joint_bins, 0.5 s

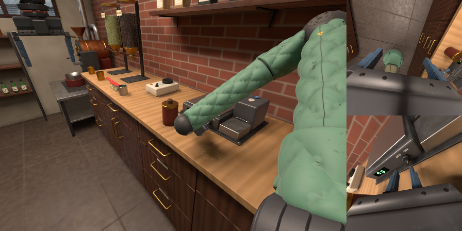R joints -28 120 0 132 41 -95 -9, 571 -629 957, 26 -86 -44, -88 -3 -47, 28. L joints 122 11 -100 73 -59 96 -119, 810 -110 1293, 0 0 -100, 0 -100 0, 110. Torso joints 601. Camera 131 -65 1388, 67 -56 -48, -64 -77 0

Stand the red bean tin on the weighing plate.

123 165 161 123 162 146 66 250 128 128 128 128 128 128 129 255 128
